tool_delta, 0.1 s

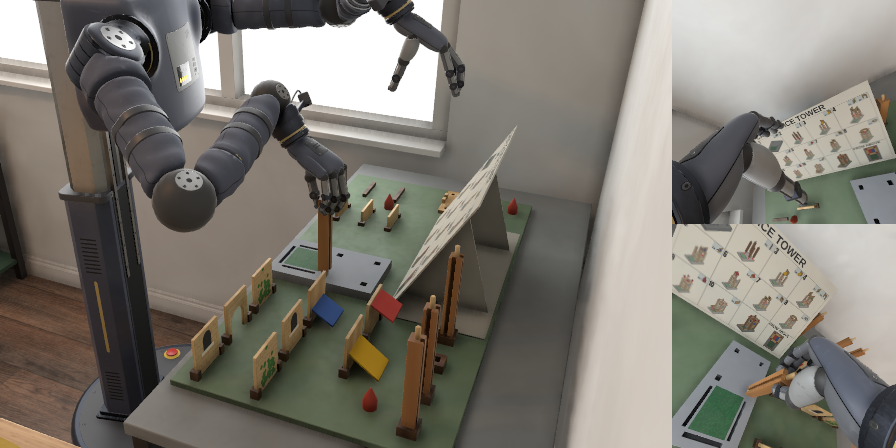R -8 590 1158, 2 100 0, 91 -1 -42, 17, tips 15 30 125, 21 61 126, 4 63 126, -12 55 122, -28 57 109. L 172 383 1235, 0 100 0, -99 0 17, 96, tips 15 12 123, 21 -106 124, 4 -106 125, -13 -107 122, -28 -104 102. Base. Camera 784, 1 48 88, 100 -2 0

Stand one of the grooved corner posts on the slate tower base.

R501499504500500500485t502517495i499485495m500495499r500501500l500501500 L500500500 B500500500
